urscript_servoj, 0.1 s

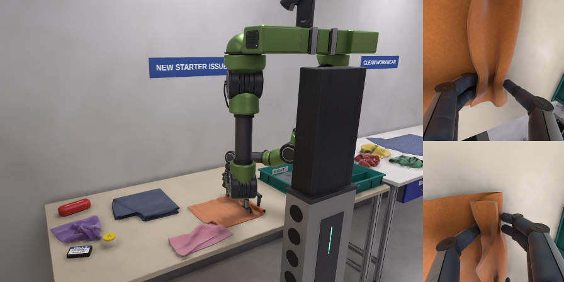R joints -23 14 66 15 -74 110, 504 -67 27, 0 -42 -91, 0 -91 42, 24, tips 0 -21 145, 12 20 146, -12 20 146. L joints -27 -11 86 67 -59 88, 336 -61 29, 0 -39 -92, 0 -92 39, 31, tips 0 25 146, 12 -24 147, -12 -23 146. Torso joints 788. Base. Camera -803 878 815, 83 -49 -28, -51 -86 0
servoj([-0.4080, 0.2512, 1.1469, 0.2546, -1.2974, 1.9185]) # right
rq_move(207) # right
set_thumb([0.000, -0.021, 0.145]) # right
set_index([0.012, 0.020, 0.146]) # right
set_middle([-0.012, 0.020, 0.146]) # right
servoj([-0.4751, -0.1909, 1.4942, 1.1702, -1.0306, 1.5320]) # left
rq_move(191) # left
set_thumb([0.000, 0.025, 0.146]) # left
set_index([0.012, -0.024, 0.147]) # left
set_middle([-0.012, -0.023, 0.146]) # left
set_torso([0.788])
set_base([0.000, 0.000, 0.0000])

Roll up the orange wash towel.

servoj([-0.4558, 0.2862, 1.0882, 0.1619, -1.3000, 1.9847]) # right
rq_move(240) # right
set_thumb([0.000, -0.011, 0.141]) # right
set_index([0.012, 0.012, 0.144]) # right
set_middle([-0.012, 0.012, 0.144]) # right
servoj([-0.4126, -0.1975, 1.4568, 1.2928, -1.0807, 1.4088]) # left
rq_move(242) # left
set_thumb([0.000, 0.009, 0.140]) # left
set_index([0.012, -0.011, 0.143]) # left
set_middle([-0.012, -0.011, 0.143]) # left
